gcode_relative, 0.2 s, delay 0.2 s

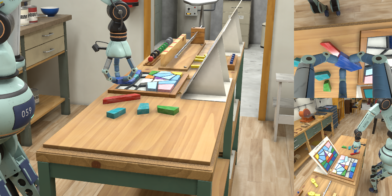R 363 158 83, -1 0 -100, 57 82 -1, 32, tips 0 -22 131, 22 12 132, -21 11 132. Base. Camera 855 -1368 519, -23 93 -30, 97 25 0

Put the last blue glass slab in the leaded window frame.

G91 G1 X4.8 Y34.9 Z-9.9 A0.1 B-0.4 C11.0 S16.9
